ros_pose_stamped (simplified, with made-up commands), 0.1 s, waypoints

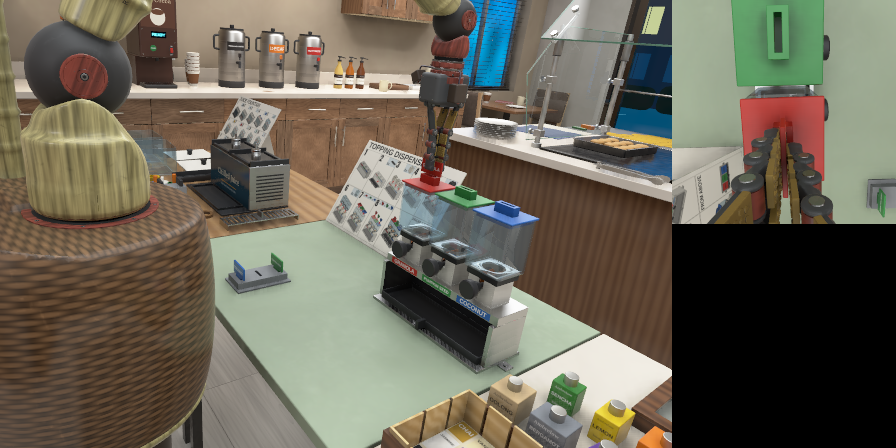R 668 -157 1104, 0 0 -100, -99 16 0, 3. Base. Camera -195 -728 1337, 67 65 -36, 72 -69 8
pose: {position: {x: 0.6681, y: -0.1568, z: 1.1037}, orientation: {x: 0.647, y: -0.762, z: 0.001, w: 0.001}}
gripper: {position: 0.0033}
base: {forward: 0.0000, left: 0.0000, turn_left: 0.000}

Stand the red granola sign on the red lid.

pose: {position: {x: 0.6681, y: -0.1574, z: 1.1038}, orientation: {x: 0.647, y: -0.762, z: 0.001, w: 0.001}}
gripper: {position: 0.0133}
